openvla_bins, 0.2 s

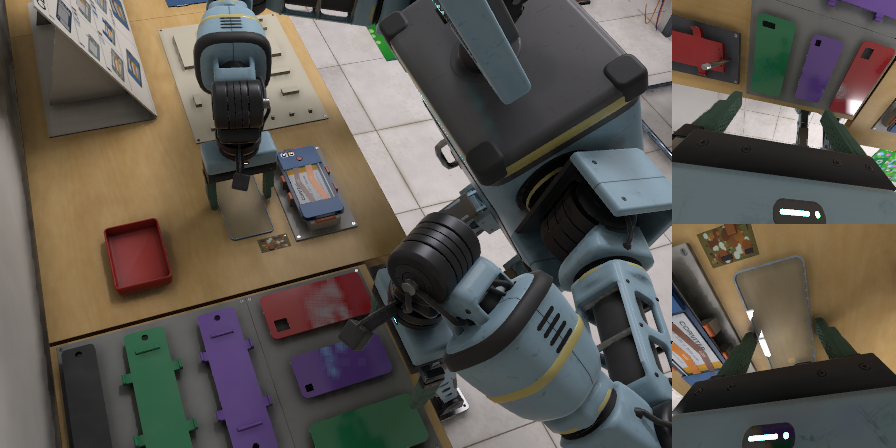R -163 -48 1103, -10 60 79, -93 22 -28, 83. L 76 161 794, -9 61 79, -36 -76 55, 110. Base. Camera 867, 9 -61 -79

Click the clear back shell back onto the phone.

128 128 128 127 128 128 192 128 128 128 128 128 128 255 128 128 128
